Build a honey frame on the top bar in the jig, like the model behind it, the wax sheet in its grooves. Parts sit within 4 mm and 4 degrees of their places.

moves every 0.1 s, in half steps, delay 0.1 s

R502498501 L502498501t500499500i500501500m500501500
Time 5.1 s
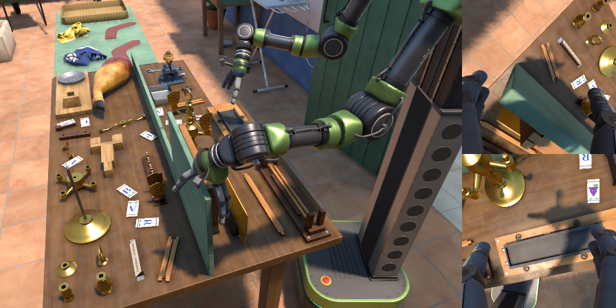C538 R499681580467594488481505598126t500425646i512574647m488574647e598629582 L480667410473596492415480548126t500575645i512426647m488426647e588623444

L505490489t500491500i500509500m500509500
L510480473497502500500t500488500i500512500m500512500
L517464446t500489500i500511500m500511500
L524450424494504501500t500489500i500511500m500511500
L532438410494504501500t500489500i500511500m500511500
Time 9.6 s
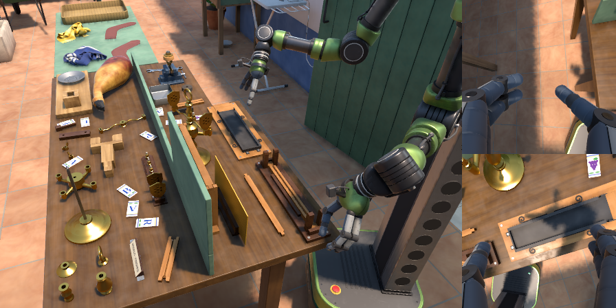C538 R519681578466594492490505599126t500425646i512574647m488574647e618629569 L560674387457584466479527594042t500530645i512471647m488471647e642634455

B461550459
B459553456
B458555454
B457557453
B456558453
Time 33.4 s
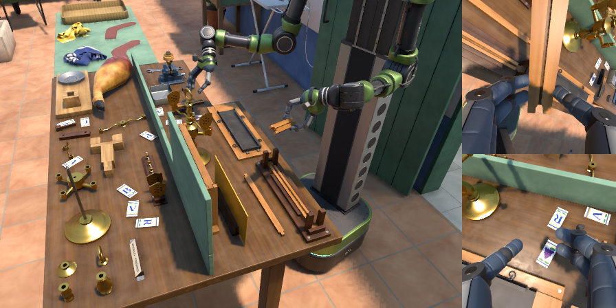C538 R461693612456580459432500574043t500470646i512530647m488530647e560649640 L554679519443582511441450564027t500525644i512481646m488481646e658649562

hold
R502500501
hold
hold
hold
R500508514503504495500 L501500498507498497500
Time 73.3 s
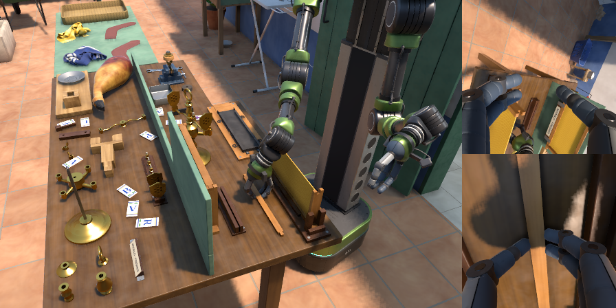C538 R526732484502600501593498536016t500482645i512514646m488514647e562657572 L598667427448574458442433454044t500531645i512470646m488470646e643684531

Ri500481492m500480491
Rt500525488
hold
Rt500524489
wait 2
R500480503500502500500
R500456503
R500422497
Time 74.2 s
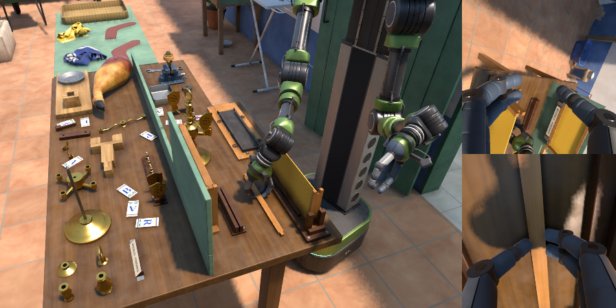C538 R526732485502600501593498536014t500483645i512514646m488514646e562657572 L598667427448574458442433454044t500531645i512470646m488470646e643684531

R502402497501502498500
R510388493503502495500
R519382491506502492500
R531382490507502493500
R542384493509502494500
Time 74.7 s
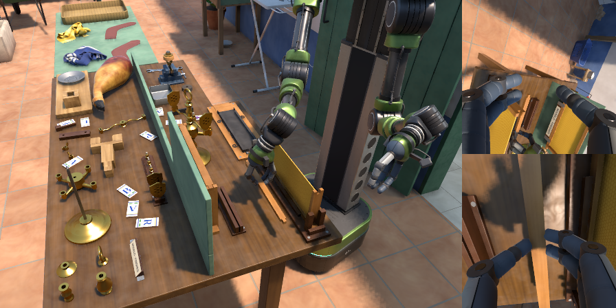C538 R527712483504600502594495535014t500483645i512514646m488514646e563657572 L598667427448574458442433454044t500531645i512470646m488470646e643684531

R553386498508502496500
R556388508504504498500
R557394523498504499500
R557404538493502503500
R563436550492500504500
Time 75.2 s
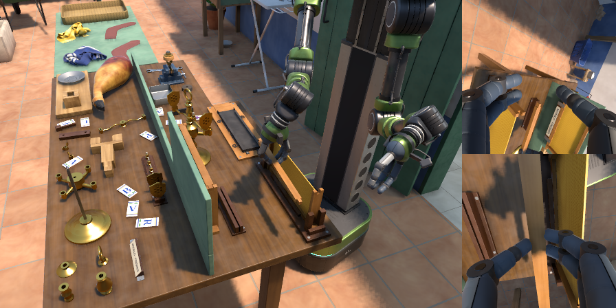C538 R538688483507600506594492532014t500483645i512514646m488514646e566653568 L598667427448574458442433454044t500531645i512470646m488470646e643684531

R567472555492496504500
R560504547
R542518534499496502500
R522518518
R509510509
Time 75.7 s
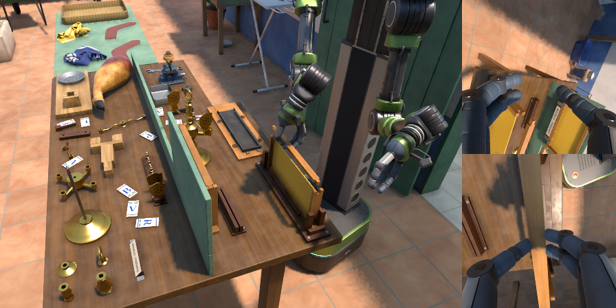C538 R550681492504600501594496534014t500483645i512514646m488514646e573662576 L598667427448574458442433454044t500531645i512470646m488470646e643684531

R502502504i500480491m500479491
hold
hold
R500510503
R499524504500498497500
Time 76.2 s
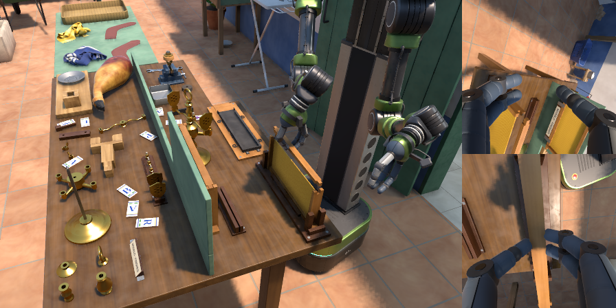C538 R551683493504600501594496535014t500483645i512514646m488514647e573663577 L598667427448574458442433454044t500531645i512470646m488470646e643684531

R499530504
R499528504
R499524504501500498500
R500522503
R500520503
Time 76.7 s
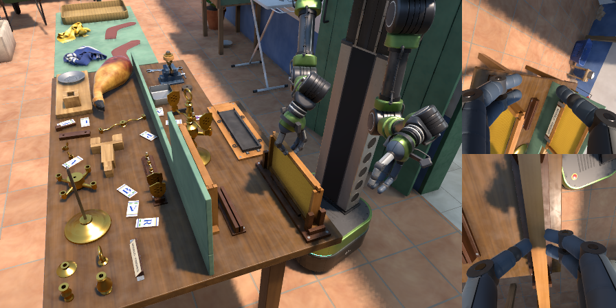C538 R551689493506600502593494535014t500483645i512514646m488514647e573664578 L598667427448574458442433454044t500531645i512470646m488470646e643684531

R500518503
hold
hold
R500500503
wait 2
Rt500512496i500490496m500489496
Rt500499500i500499500m500499500
Rt500499500i500501500m500501500
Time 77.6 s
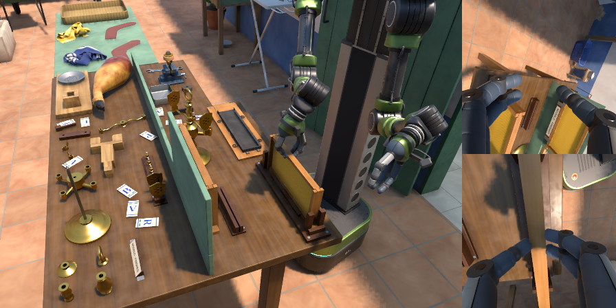C538 R551692493506600502593494535016t500482645i512515646m488514647e573665579 L598667427448574458442433454044t500531645i512470646m488470646e643684531

Rt500498500i500503500m500503500
Rt500497500i500504500m500504500
Rt500496500i500506500m500507500
Rt500496500m500505500
Rt500499500
R500486503
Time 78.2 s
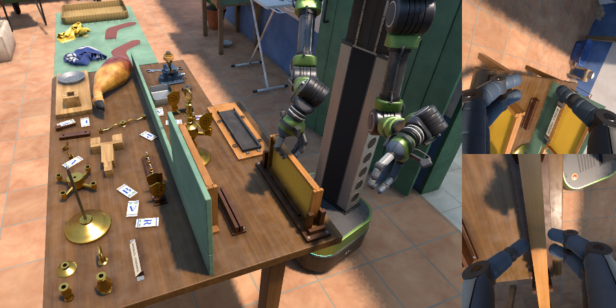C538 R551692493506600502593494535027t500477645i512521647m488521647e573665579 L598667427448574458442433454044t500531645i512470646m488470646e643684531

R499466504
R495440511494500501500t500491501i500509500m500509500
R487416525488500504500t500484501i500516500m500516500
R478406548478500504500t500485500
R474408572469500505500
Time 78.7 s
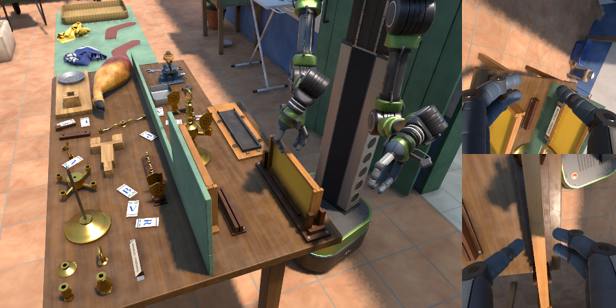C538 R550683494505600499593495535042t500470646i512529647m488529647e573665579 L598667427448574458442433454044t500531645i512470646m488470646e643684531

R472418588465500507500
R473426594465500507500
R475438583468500507500
R484454564477500505500
R490470542485500504500
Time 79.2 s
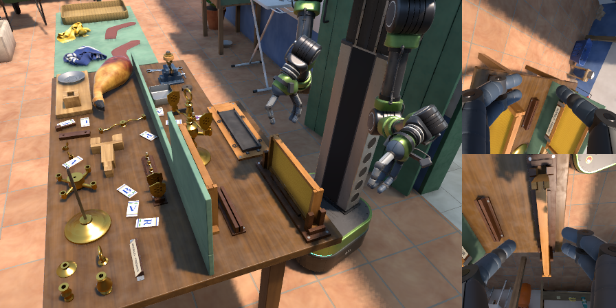C538 R544666511501597474593509535060t500461645i512537647m488537647e571673592 L598667427448574458442433454044t500531645i512470646m488470646e643684531

R495484521
hold
hold
hold
hold
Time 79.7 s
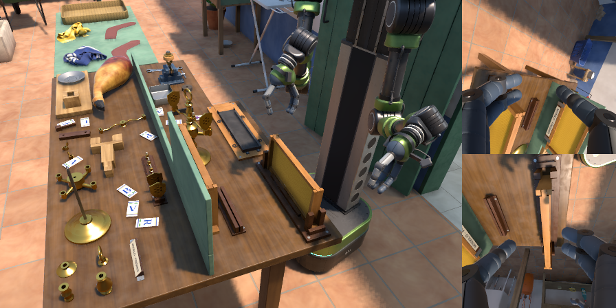C538 R543662515499595468593513534060t500461645i512537647m488537647e571675596 L598667427448574458442433454044t500531645i512470646m488470646e643684531

hold
hold
R500500503
hold
hold
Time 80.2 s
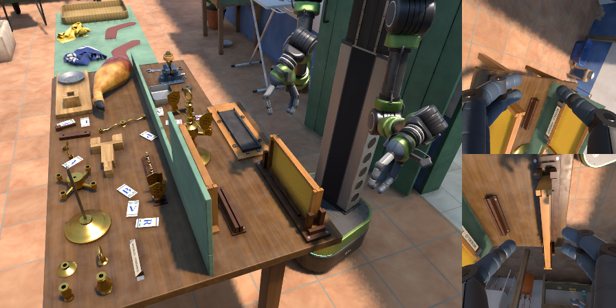C538 R543662515499595468593513534060t500461645i512537647m488537647e571675596 L598667427448574458442433454044t500531645i512470646m488470646e643684531

hold
hold
hold
hold
hold
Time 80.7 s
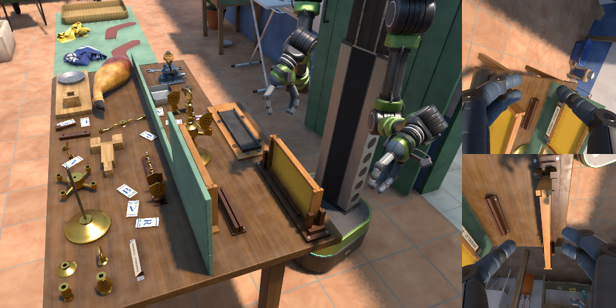C538 R543662515499595468593513534060t500461645i512537647m488537647e571675596 L598667427448574458442433454044t500531645i512470646m488470646e643684531

done
